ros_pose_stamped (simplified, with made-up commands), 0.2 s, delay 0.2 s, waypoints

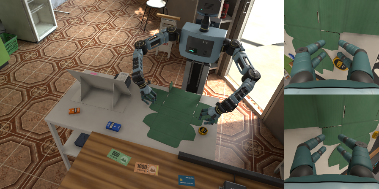R 563 -194 898, 0 50 -87, 2 87 50, 30, tips 18 -23 131, 19 23 131, -19 23 131, -19 -23 131. L 572 189 899, -1 -50 -87, 1 87 -50, 30, tips 19 24 131, 19 -23 131, -19 -23 131, -19 23 131. Base. Camera 1630 185 2022, -67 -28 -68, -41 91 2
right_pose: {position: {x: 0.5629, y: -0.1938, z: 0.8979}, orientation: {x: -0.009, y: -0.966, z: -0.259, w: 0.001}}
right_gripper: {position: 0.0298}
right_thumb: {thumb_x: 0.0185, thumb_y: -0.0229, thumb_z: 0.1314}
right_index: {index_x: 0.0186, index_y: 0.0231, index_z: 0.1313}
right_middle: {middle_x: -0.0186, middle_y: 0.0231, middle_z: 0.1313}
right_ring: {ring_x: -0.0186, ring_y: -0.0231, ring_z: 0.1314}
left_pose: {position: {x: 0.5722, y: 0.1895, z: 0.8986}, orientation: {x: -0.007, y: -0.966, z: 0.259, w: 0.004}}
left_gripper: {position: 0.0303}
left_thumb: {thumb_x: 0.0185, thumb_y: 0.0236, thumb_z: 0.1308}
left_index: {index_x: 0.0186, index_y: -0.0229, index_z: 0.1309}
left_middle: {middle_x: -0.0186, middle_y: -0.0229, middle_z: 0.1309}
left_ring: {ring_x: -0.0186, ring_y: 0.0230, ring_z: 0.1311}
base: {forward: 0.0000, left: 0.0000, turn_left: 0.000}

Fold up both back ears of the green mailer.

right_pose: {position: {x: 0.5612, y: -0.1785, z: 0.8721}, orientation: {x: -0.007, y: -0.966, z: -0.259, w: 0.000}}
right_gripper: {position: 0.0306}
right_thumb: {thumb_x: 0.0185, thumb_y: -0.0226, thumb_z: 0.1314}
right_index: {index_x: 0.0186, index_y: 0.0226, index_z: 0.1314}
right_middle: {middle_x: -0.0186, middle_y: 0.0226, middle_z: 0.1314}
right_ring: {ring_x: -0.0186, ring_y: -0.0237, ring_z: 0.1318}
left_pose: {position: {x: 0.5711, y: 0.1742, z: 0.8728}, orientation: {x: -0.004, y: -0.966, z: 0.259, w: 0.004}}
left_gripper: {position: 0.0310}
left_thumb: {thumb_x: 0.0185, thumb_y: 0.0234, thumb_z: 0.1308}
left_index: {index_x: 0.0186, index_y: -0.0235, index_z: 0.1308}
left_middle: {middle_x: -0.0186, middle_y: -0.0236, middle_z: 0.1308}
left_ring: {ring_x: -0.0186, ring_y: 0.0225, ring_z: 0.1309}
base: {forward: 0.0001, left: 0.0000, turn_left: 0.000}
